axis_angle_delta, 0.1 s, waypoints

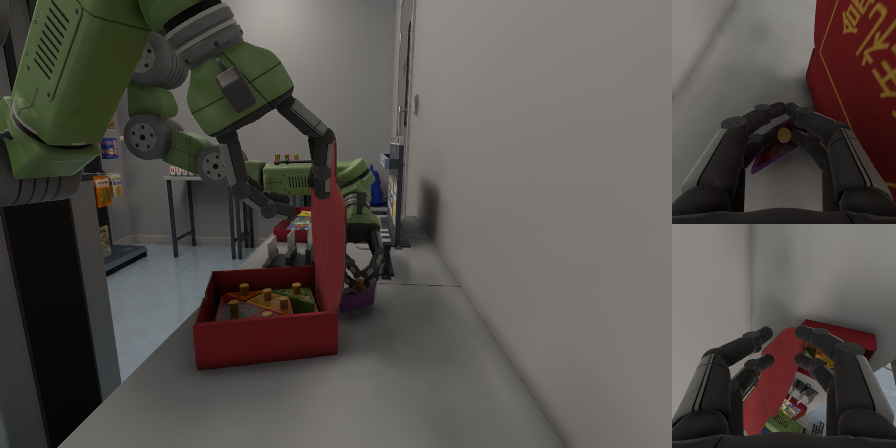R 541 -210 1029, 37 38 -85, -80 -33 -50, 24, tips 18 -20 146, 18 20 147, -18 20 147, -18 -20 146. L 575 57 836, 17 -74 -65, -97 -23 0, 0, tips 18 8 146, 18 -5 147, -18 -14 146, -18 15 146. Base. Camera 654 -579 1083, -19 96 -23, 98 20 1

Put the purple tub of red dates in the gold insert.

right position: 0.0 0.0 0.0; gripper: 2.4; thumb: 0.0 0.0 0.0; index: 0.0 0.0 -0.1; middle: 0.0 0.0 0.1; ring: 0.0 0.0 0.0
left position: 1.3 1.1 0.9; rotation: -0.01 0.00 1.00 6.9; gripper: 0.1; thumb: 0.0 -0.3 -0.1; index: 0.0 0.5 -0.2; middle: 0.0 0.4 -0.2; ring: 0.0 -0.4 -0.1
base: 0.0 0.0 0.0
